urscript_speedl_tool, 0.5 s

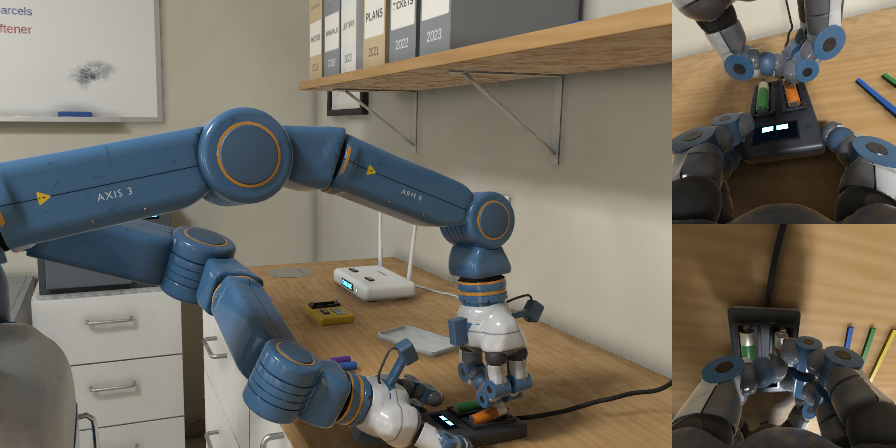R 197 328 779, 11 99 -8, 38 -12 -92, 0, tips 0 -9 104, 16 6 108, -15 6 108. L 127 362 765, 85 39 36, 33 14 -93, 67, tips 0 46 116, 15 -36 116, -15 -50 117. Camera 387, 0 15 99, 100 -1 0

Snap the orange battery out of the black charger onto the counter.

speedl(in_tool([0.000, -0.002, 0.013, 0.00, 0.02, 0.00]), a=5) # right
rq_move(228) # right
set_thumb([0.000, -0.008, 0.002]) # right
set_index([0.000, 0.009, 0.001]) # right
set_middle([0.000, 0.009, 0.001]) # right
speedl(in_tool([0.000, 0.000, 0.000, 0.00, 0.00, 0.00]), a=5) # left
rq_move(140) # left
set_thumb([0.000, 0.000, 0.000]) # left
set_index([0.000, 0.000, 0.000]) # left
set_middle([0.000, 0.000, 0.000]) # left
